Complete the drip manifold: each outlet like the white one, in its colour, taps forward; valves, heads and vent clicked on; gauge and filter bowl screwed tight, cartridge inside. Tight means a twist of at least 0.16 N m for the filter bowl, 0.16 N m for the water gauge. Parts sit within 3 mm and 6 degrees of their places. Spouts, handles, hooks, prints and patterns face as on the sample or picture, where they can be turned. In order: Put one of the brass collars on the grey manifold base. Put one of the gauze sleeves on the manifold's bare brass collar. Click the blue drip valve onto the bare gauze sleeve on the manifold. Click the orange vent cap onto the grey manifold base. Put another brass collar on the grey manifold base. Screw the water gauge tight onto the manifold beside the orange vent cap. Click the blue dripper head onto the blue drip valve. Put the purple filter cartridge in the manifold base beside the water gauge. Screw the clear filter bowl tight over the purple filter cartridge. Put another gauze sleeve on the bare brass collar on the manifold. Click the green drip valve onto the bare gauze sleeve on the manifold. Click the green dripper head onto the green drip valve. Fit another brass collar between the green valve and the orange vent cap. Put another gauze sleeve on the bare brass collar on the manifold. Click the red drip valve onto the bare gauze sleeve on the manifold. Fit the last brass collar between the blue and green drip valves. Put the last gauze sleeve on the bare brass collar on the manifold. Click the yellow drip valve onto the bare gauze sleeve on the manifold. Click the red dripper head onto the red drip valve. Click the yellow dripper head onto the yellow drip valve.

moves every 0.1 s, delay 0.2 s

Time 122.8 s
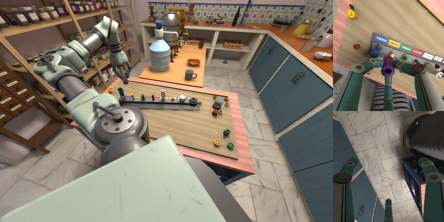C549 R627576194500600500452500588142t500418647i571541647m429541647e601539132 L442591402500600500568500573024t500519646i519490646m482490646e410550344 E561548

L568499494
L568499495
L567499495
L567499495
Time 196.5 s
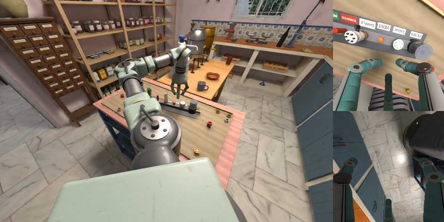C544 R607578154500600500483500598142t500418647i571541647m429541647e564541104 L523603401500600500594500533037t500528646i522487646m477486646e462554371 E580543

L561506499501509499500
L561506499501509499500
L561506499501509499500
L561506499500509500500
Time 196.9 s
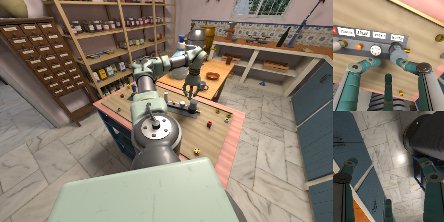C544 R607578154500600500483500598142t500418647i571541647m429541647e563541103 L543606401500600499597500523040t500528647i525486646m476486647e480553376 E580543

Re501499501 L561507499500509500500e563499500
L561507499500509500500
L560508500501509499500
L559512499501508499500
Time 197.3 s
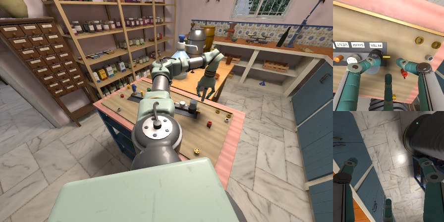C544 R607578154500600500483500598142t500418647i571541647m429541647e563541103 L565609401500600499599501512040t500528647i525486646m476486647e502553376 E580543

L554521499501508499500
L548529499501507500500
L533534500501505500500
L518535499
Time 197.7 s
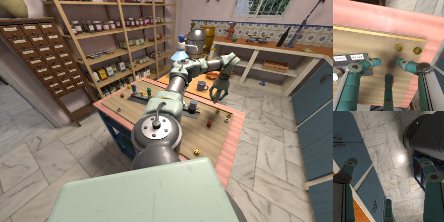C544 R607578154500600500483500598142t500418647i571541647m429541647e563541103 L586615401500600499600500502040t500528647i525486646m476486647e524556372 E580543

L504531496500501499500
L497525493
L495514494
hold
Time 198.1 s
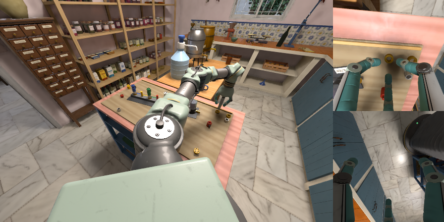C544 R607578154500600500483500598142t500418647i571541647m429541647e562541103 L593627400500600500600500499040t500528647i525486646m476486647e529561369 E580543

hold
hold
hold
L500505499
